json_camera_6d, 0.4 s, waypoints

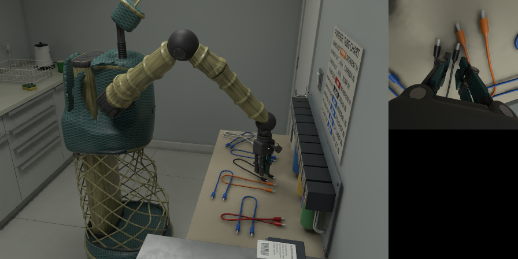R 303 180 1562, 1 92 39, -85 21 -48, 21. Base. Camera 1688, 0 -91 -41
{"arm": {"position": [0.303, 0.180, 1.562], "rotation": [0.523, 0.330, -0.786, -0.852, 0.209, -0.480], "gripper": 0.021}, "base": [0.000, 0.000, 0.000]}

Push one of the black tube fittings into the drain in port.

{"arm": {"position": [0.301, 0.206, 1.574], "rotation": [0.599, 0.305, -0.741, -0.801, 0.238, -0.549], "gripper": 0.022}, "base": [0.000, 0.000, 0.000]}
